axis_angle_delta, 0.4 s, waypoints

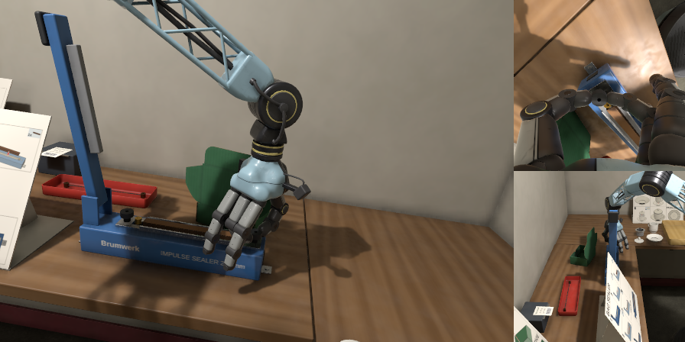R 746 -129 78, -1 0 -100, -95 32 1, 22, tips 0 -24 158, 30 94 176, 0 21 161, -30 95 176. Camera 201 -344 437, 87 36 -34, 43 -90 12

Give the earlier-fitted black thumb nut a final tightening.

position: 0.0 0.0 0.0; rotation: -0.16 -0.18 -0.97 0.2; gripper: 3.2; thumb: 0.0 -0.6 0.0; index: 0.0 1.3 -0.7; middle: 0.0 0.6 -0.1; ring: 0.0 1.4 -0.7
